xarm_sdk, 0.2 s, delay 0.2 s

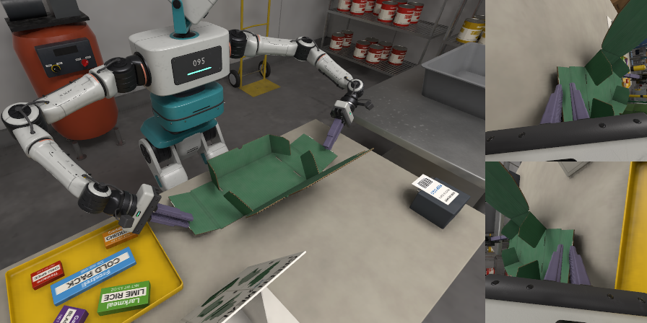R 488 -300 46, 31 72 -62, -8 -63 -77, 14. L 530 315 49, 20 -76 -62, -2 -63 77, 17. Base. Camera 998 -524 734, -58 49 -65, 64 76 1
right.set_servo_cartesian([487.8, -299.5, 46.0, -128.8, -8.0, -16.8])
right.set_gripper_position(94)
left.set_servo_cartesian([529.8, 315.5, 49.1, 128.5, -8.2, 8.6])
left.set_gripper_position(111)
base.move(0.0, 0.0, 0.0)

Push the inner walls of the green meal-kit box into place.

right.set_servo_cartesian([483.9, -305.7, 50.2, -128.9, -6.8, -12.6])
right.set_gripper_position(273)
left.set_servo_cartesian([529.1, 324.7, 50.3, 129.1, -6.8, 4.3])
left.set_gripper_position(272)
